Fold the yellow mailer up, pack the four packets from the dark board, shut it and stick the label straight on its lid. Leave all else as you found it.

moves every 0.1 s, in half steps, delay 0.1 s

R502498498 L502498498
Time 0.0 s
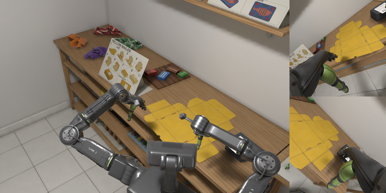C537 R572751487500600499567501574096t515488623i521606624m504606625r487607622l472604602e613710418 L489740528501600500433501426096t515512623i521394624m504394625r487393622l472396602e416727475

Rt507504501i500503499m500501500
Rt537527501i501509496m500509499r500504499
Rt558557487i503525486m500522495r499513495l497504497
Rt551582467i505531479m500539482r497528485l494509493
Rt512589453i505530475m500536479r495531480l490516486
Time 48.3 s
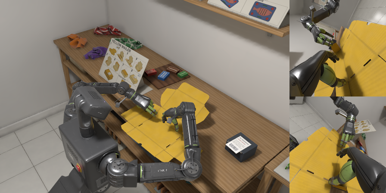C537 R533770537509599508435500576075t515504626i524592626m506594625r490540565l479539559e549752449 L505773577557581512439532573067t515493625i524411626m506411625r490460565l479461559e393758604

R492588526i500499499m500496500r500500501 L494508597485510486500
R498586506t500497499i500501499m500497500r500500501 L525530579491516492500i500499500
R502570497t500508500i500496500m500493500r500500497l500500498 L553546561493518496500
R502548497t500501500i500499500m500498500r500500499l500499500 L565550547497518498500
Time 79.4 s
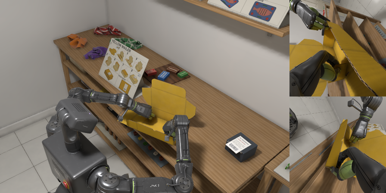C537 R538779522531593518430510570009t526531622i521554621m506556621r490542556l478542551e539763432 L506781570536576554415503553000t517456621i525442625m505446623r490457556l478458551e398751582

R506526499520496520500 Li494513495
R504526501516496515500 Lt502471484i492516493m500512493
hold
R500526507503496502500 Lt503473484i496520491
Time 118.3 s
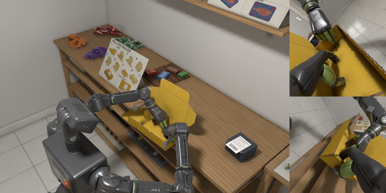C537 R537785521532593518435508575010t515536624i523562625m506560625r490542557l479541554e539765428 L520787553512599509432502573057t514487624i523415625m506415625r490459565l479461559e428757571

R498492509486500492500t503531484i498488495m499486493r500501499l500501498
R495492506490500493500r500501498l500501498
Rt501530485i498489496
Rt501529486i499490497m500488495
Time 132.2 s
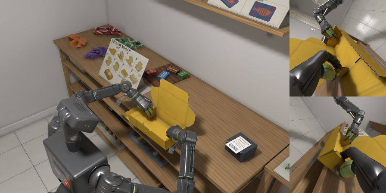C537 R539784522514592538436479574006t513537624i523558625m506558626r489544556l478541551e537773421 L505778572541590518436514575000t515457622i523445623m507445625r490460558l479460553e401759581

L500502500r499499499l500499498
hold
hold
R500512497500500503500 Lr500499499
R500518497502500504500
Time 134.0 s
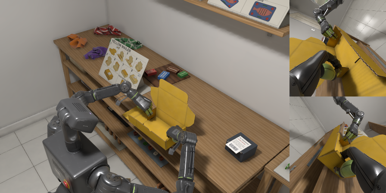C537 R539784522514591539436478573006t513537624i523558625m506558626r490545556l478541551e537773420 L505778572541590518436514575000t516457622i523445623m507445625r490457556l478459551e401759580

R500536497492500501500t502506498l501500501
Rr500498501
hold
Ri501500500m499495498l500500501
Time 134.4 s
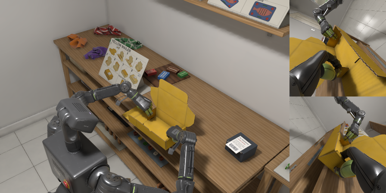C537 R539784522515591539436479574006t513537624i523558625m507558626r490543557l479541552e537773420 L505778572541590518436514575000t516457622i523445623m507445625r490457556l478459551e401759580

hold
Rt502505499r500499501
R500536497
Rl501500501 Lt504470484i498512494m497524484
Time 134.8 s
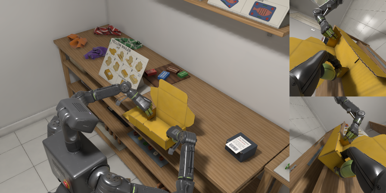C537 R539784522515591539436479574006t513537624i524558625m506559626r490543558l478541552e537773420 L505778571541590518436514575000t516457622i523445623m507445625r490457556l478459551e401759580

hold
hold
R500538497492500501500t502504499m500496498r500499501l500499501
R500538497490500500500t502503499r500499502
R500538497487500500500i500501500l500499502
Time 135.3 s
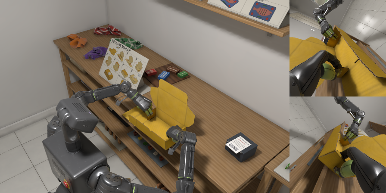C537 R539784522516591539436479574006t513537624i524559625m506559626r490543558l479541553e537773420 L505778571541590518436514575000t516458623i523446623m507446625r490457556l478459551e401759580

R500538497487498500500r500499502
Rt502502500r500499503
Rl501500501
R498536499
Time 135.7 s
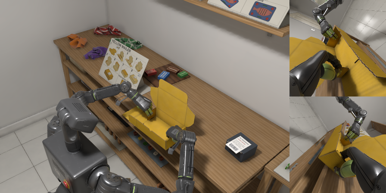C537 R539785522517591537435482574007t514538624i524560625m507560626r490542558l478540555e537773421 L505778571541590518436514575000t516458623i523446623m507446625r490457556l478459551e401759580

hold
Rl500500501
Rr500500503
R498532499t501501500m500497499r500500502 Lt503477489i498508497m498519489
R497514500489502501500m500499500r500500501 Lt501492497i499503499m499507497
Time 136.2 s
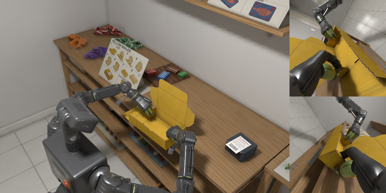C537 R539785521517591537435482574007t514538624i524560625m507560627r491541559l478540556e537773420 L505778571541590518436514575000t516458623i523446623m507446625r490457556l478459551e401759580

R496496502488504499500t500499500i500501500m500501500r499500500l500500499 Lt500501500i500499500m500499500
R496488502487504497500t500497500i500503500m500503500r499500500 L500500503500498500500t500503500i501497500m500497500
R496482502487502497500t500500499i500501500m500500499r500500499 L499498502t500500499i500499500m500499500
R496478499488500499500t500498500i500502500m500502500 L497496498t500502500i500498500m500498500
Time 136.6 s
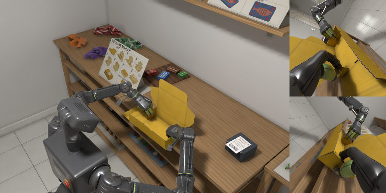C537 R539783522519593530437488576011t514536624i524562625m507562627r490541559l478540555e538770423 L505778572540590518435514575002t515460623i523443623m506443625r490457556l478459551e401759580

R497474498490498497500t500494500i500506500m500505499r500500502l501500501 Lt500508501i500493501m500492500r500501501l500501501
R497470498491498498500t500489500m500508499l501499502 L500494497t500511501r500501502l501502503
R494464501492500501500t501493500i500503500m500504499l501499504e506468522 L498492499t500509501i501496502r500501505l501502505
R487444510485500506500t501492500i500505500m500506499r500500502l500499502 L496488502i500498501r500501504
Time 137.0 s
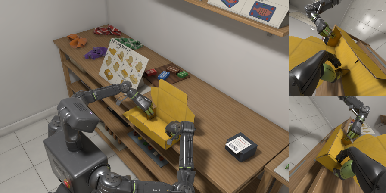C537 R538778522519595524436494577024t514529624i524567625m507567626r490541561l479539556e539766427 L505778572540590518435514575017t515468624i523437624m506436625r490458557l478460553e401759581

R476430525478498509500t501494500i500505500m500504500r500500502l500500502 L492476501t500499500i500501501m500502500r500501508l500500506
R474452560480496510500t500493500i500507500m500506500r500500502 L484448495t500494499i500499500m500503499l500500504
R479492587485494509500t500494500i500505500m500505500r500500502 L473424486497498500500t500498500i500501500m500502500l500500503
R477538579t500495500i500505500m500505500r500500502 L460432487486490502500t500493499i500502500m500503499r500500501
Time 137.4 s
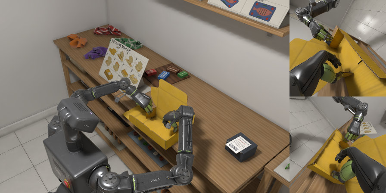C537 R534768531513599511435500576037t515521624i524573625m507573625r490541563l478539559e538755441 L503770571541590518435514575016t515468624i524437625m506437625r490460565l479461559e400757581

R476570555499498502500t500495500i500505500m500505500r500500502 L449456488472482504500t500501501i500501501m500500501
R478582531t500495500i500505500m500504500 L439480491461476505500t500495499i500502500m500503499
R484578518r500499501 L434492494455472506500t500503501i500500501m500499501
R491562508r500499501l500500501 L432498496454470505500i500500499m500499500e417506497
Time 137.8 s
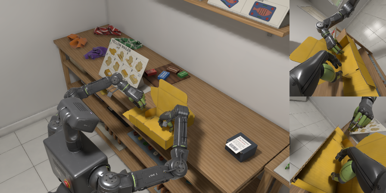C537 R529782542511599509433501575048t515515624i524579625m507579625r490541565l478539559e534759453 L491762569536593503425528560011t515465624i524438625m506439625r490460566l478461559e391755582

R497544500 L435498496456472504500i500499500
R500522497 L460500497472484504500
L488498496490494503500
hold
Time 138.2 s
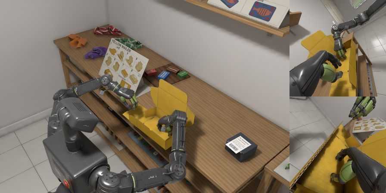C537 R528789543511599510433500575050t515514624i523579625m507579625r490540566l478539560e533765452 L480762568535592484416538538015t515468624i524438625m506438625r490460566l478461559e375756581

R502506497
Ri500500501
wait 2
L502498497
hold
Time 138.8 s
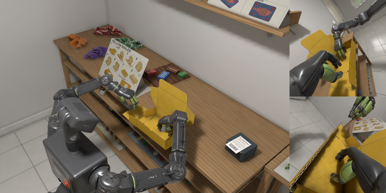C537 R529789543510599510433499575050t515514624i524579625m507579625r490540566l478539560e533765452 L480762568534593485415538538015t515468624i524437625m506438625r490460566l478461559e375756581

hold
Ri500501500
L500498497
R501510498 L477514485498496493500
R497516500498502499500 L435540463493486482500
R494518501 L426570458493484480500
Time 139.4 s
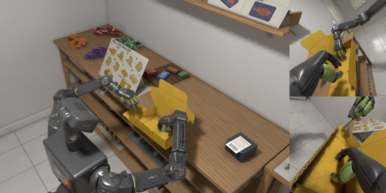C537 R529790543510599510433499574050t515514624i524579625m507579625r490540566l478539560e533765452 L479764567536592484416539537015t515468624i524437625m506438625r490460566l478461559e372756580

Ri500503501 L457598474496490489500
Ri501505501 L496590502498498496500
Ri502507501 L519546525498506499500
L538510542499516502500e554526519
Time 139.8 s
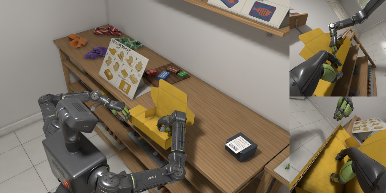C537 R528790543510599511434498575049t515514624i523576625m507579625r490540566l478539560e533765452 L469781562546587484418549529015t515468624i524438625m506438625r490460566l478461559e354759574

Ri502508501 L555498550500530503500
Rt500500501i502509501 L571496539500534500500
L579496518500530500500
Ri502510502 L576496496502524501500
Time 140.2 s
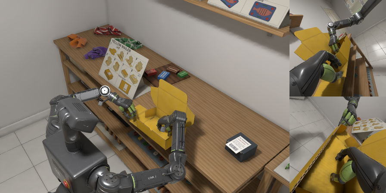C537 R528790543510599511434498575049t515514624i523576625m507579625r490540566l478539560e533765452 L480782571543587476424549543015t515468624i524438625m507438625r490460566l478461559e372766578

Ri502511501 L567496478502522501500
L553498467500522500500
Ri502512501 L540500460500522500500e562498498
L529500456500522500500
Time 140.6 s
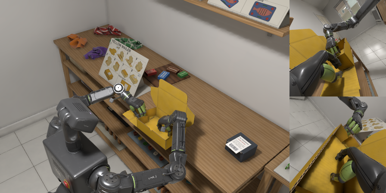C537 R528789543510599511434499575049t515514625i524577625m507579625r490540566l478539560e533765452 L494782567537587468433549557015t515468624i524438625m506438625r490460566l478461559e393769579

Rt500499499i502512500 L519498456501520498500
Ri502513500 L509498459500514500500
L500498464500506500500
Rt499499500i501513500 L495498476
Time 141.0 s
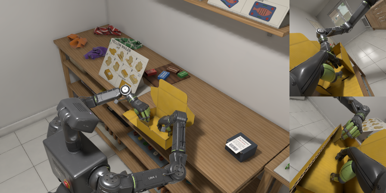C537 R528790543510599511434498575049t515514624i524578625m507579625r490540566l478539560e533765452 L499782557532587463442548566015t515468624i523438625m506438625r490460566l478461559e401769578

L496500489
L497500513500498500500
R497518500i501513500 L497498543500494500500
L487498560500490500500
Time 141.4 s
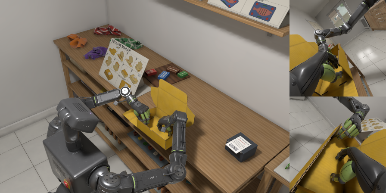C537 R528790543510599511434498575050t515514624i524579625m507579625r490540566l478539560e533765452 L498782556532587464442548566015t515468624i524438625m506438625r490460566l478461559e400770578

L471498561500484500500
Ri501512501 L453500552500482500500e441492508
Rt500500501 L437498540500482500500e422490506
L445498526500486500500
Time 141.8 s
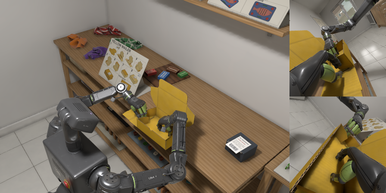C537 R528790543510599511434498575051t515514624i524580625m507579625r490540566l478539560e533765452 L491782570536587468435549558015t515468624i524438625m506438625r490460566l478461559e388768580

Rt500501500
L494500501
Ri502511500
Rt501500500
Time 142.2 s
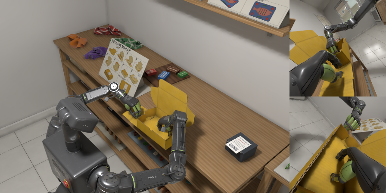C537 R528789543510599511434498575051t515514625i523580626m507579625r490540566l478539560e533765452 L485782572538587469432549555015t515468624i524438625m506438625r490460566l478461559e384768579

hold
hold
L502500501
hold
Ri501510500
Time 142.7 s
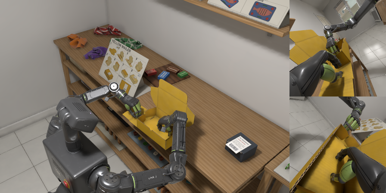C537 R528789543510599511434498575051t515514624i524580626m507579625r490540566l478539560e533765452 L486782572538587469432549555015t515468624i524438625m506438625r490460566l478461559e384768579

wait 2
L517494531505500504500t500495500i500505500m500505500
L541488562507498508500
L572488568508486503500i500505500m500505500
Ri502510500 L588492550507474498500t500496498i500502499m500501499
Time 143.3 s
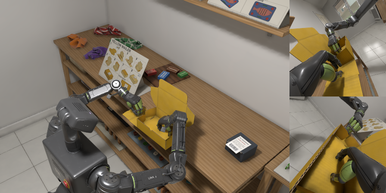C537 R528790543510599511434498575051t515514625i524580625m507579625r490540566l478539560e533765452 L490781579536589472431546556009t515465625i524441626m506441625r490460566l479461559e392766580

L562496502509472495500t501490497i499504498m500504498r500500498l500500498e510494500
Rt500500499i501509500 L527496458512472491500t499500500i500501500m500501500r500500501l501500500
L516496439515466491500m500500501r500500501
L525498438515460494500t499505502l500500501
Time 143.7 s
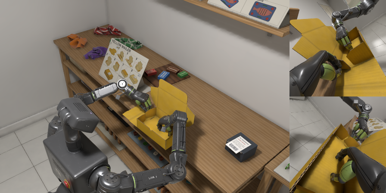C537 R528790543510599511434498575051t515514624i524580625m507579625r490540566l478539560e533765452 L503780580544589487421545542000t515459623i523445625m506445624r490460565l479461559e393765580

L533498450515460494500
Rt500500501 L538498461512464494500
L536498472511464496500
L535500481511460496500
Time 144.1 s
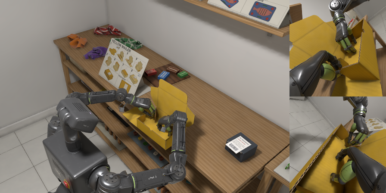C537 R528790543510599511434498575051t515514624i524580625m507579625r490540566l478539560e533765452 L510780571547588507414545525004t515463625i524444625m506444625r490460566l478461559e392761581

L530498490508462496500
Ri501508501 L524498495504470498500m500498501
L513498500503480500500
Rt499499500
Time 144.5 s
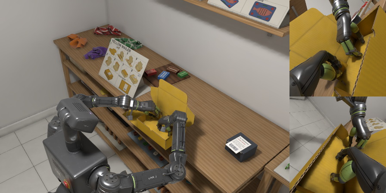C537 R528790543510599511434499575050t515514624i524580625m507579625r490540566l478539560e533765452 L516780569546586523411546505004t515463625i524444625m506444625r490460566l478461559e400764580

L489500504497508500500
L473500509492528501500
Ri502508501 L461498515489538501500
L459496524489540501500e452484506
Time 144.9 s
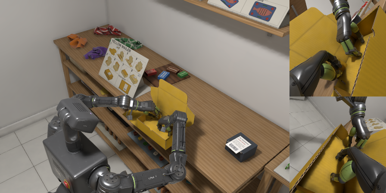C537 R528790543510599511434498575050t515514624i524580626m507579625r490540566l478539560e533765452 L514780569546587519411545509004t515463625i524444625m506443626r490460566l478461559e397762580

L460496532488538503500e467510500
L462500539488536503500e484530495
Ri501508500 L467500550488532503500m500501500
L476498567486526505500
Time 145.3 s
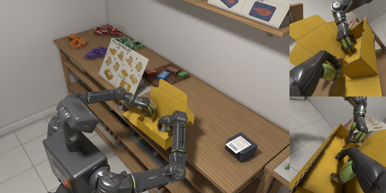C537 R528789543509599511434498575051t515514624i524580626m507579625r490540566l478539560e533765452 L505780576546588496417545532005t515463625i524444625m506443626r490460566l478461559e390764581

L485498562486518505500
Rt501500500 L494500534
hold
Rt501501500
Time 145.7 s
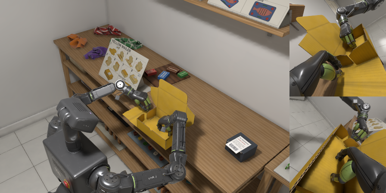C537 R528790543509599511434498575051t515514624i524579626m507579625r490540566l478539560e533765452 L502780586544589485419546537004t515463625i524444625m506444626r490460566l478461559e394765580

Ri501508500
hold
L493498500t500504500i500495500m500496500
L453500502495502491500t500506500i500494500m500494500
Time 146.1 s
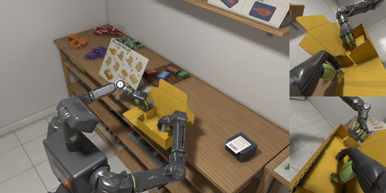C537 R528790543510599511434498575051t515514624i524580625m507579625r490540566l478539560e533765452 L501780586543589486419546537005t515463625i524443625m506443626r490460566l478461559e394765580

L406500504489502481500t500504500i500496500m500496500
L381502507486502479500t500506500i500495500m500495500
L378504507486504479500e381512477
L383512511486504482500t500506500i500494500m500494500
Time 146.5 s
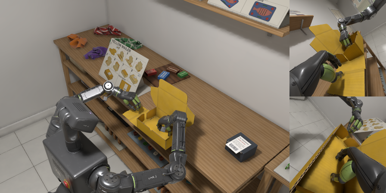C537 R528790543510599511434498575051t515514624i524580625m507579625r490540566l478539560e533765452 L479780587555580477428560534018t515470625i524437625m506437626r490460566l478461559e371770577

L391520517487502485500t500503500m500497500
L405542525492502491500t500505500i500494500m500494500
Ri501507501 L422564536i500497500m500497500e465524476
L455588523t501506500i500494500m500494500e494554478
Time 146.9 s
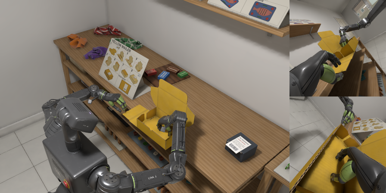C537 R528790543510599511434498575051t514514624i524580625m507579625r490540566l478539560e533765452 L461786592561574473433567531028t515474625i524431625m506432626r490460566l478461559e357770573

Rt502501500e501498498 L487606500t501504500i500497500m500497500
L517594478t500506500i500494500m500494500
L540564460t500504500i500497500m500497500
L561538441t500506500i500494500m500494500
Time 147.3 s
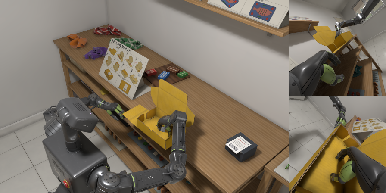C537 R528790543510599511434498575050t515514624i524579625m507579625r490540566l478539560e533764452 L460806591561574472433567531039t515480625i524426625m506426626r490460566l478461559e358780568

L574518430t500503500i500497500m500497500
L580508425t500506500i500494500m500493500
L578504429t500503500i500497500m500495499
L548488454t500506500i500494500m500493500e518504506
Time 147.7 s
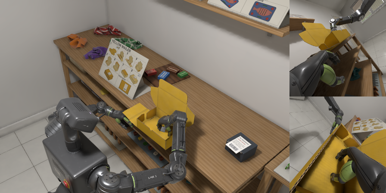C537 R528790543510599511434498575050t515514624i524579625m507579625r490540566l478539560e533764452 L477810574561574472432567531052t515486625i524420625m506419626r490460566l478461559e366789567

L514466485i500497500m500497500
L497458500t500507500i500494500m500494500
Rt501500500 L496458502t500504500
L496456502t500506500i500494500m500491500
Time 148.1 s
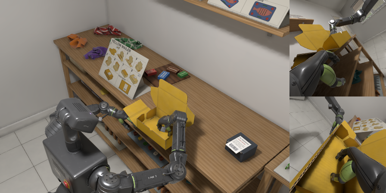C537 R528790543510599511434498575050t515514624i524579625m507579625r490540566l478539560e533764452 L479804572561574472432567531061t515492625i524415625m506415625r490460566l478461559e366786569

L496448502m500491499
L494440505502498501500t500506500i500495500m500488499
L494430505502498504500i500496500m500490499e488456516
Rt500500501 L492418504504494508500m500492499
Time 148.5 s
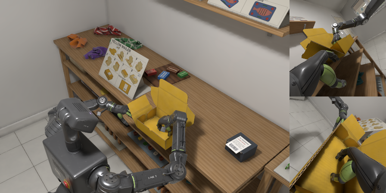C537 R528790543510599511434498575050t515514624i524579625m507579625r490540566l478539560e533764452 L477791573560575473431566531077t515498625i524408625m506404625r490460566l478461559e363779572

Ri502508500 L493410500506490512500
L500420490506490515500
Rt500500499 L512440481506490515500m500499500
Rt500500499 L517458478506488515500
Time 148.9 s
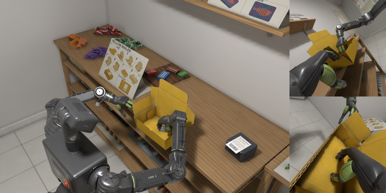C537 R528790543510599510434499575050t515514625i524580625m507579625r490540566l478539560e533764452 L477775572553582481423557528080t515499625i524408625m506401624r490460566l478461559e363767575

L515468477503488515500m500503501
Ri501508501 L511480483503494510500i500498500m500505501
Li500497500
Rt500499500 L501500498500500500500
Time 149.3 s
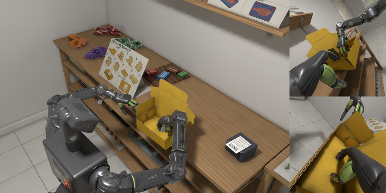C537 R528790543510599511434498575050t515514624i524580625m507579625r490540566l478539560e533764452 L479771569548587486417550525078t515499625i523408626m506405625r490460566l478461559e365764577

Ri501507501
L501500498497502500500t500497500i500502500m500504500
L512500494482514501500t500496500i500503500m500505500
L527500488466528499500m500505500
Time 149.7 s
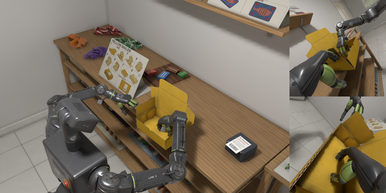C537 R528790543510599511434498575051t515514624i523580626m507579625r490540566l478539560e533764452 L479771568547586479418551526073t515497625i523410626m506409625r490460566l478461559e367765577

L534500486476534495500t500496500i501503500m500505500
L534500486500532493500t500496500i501503500m500505500
L532500482516530495500i501503500m500505500
L533504480522530501500t500497500i501504500m500505500e565492507
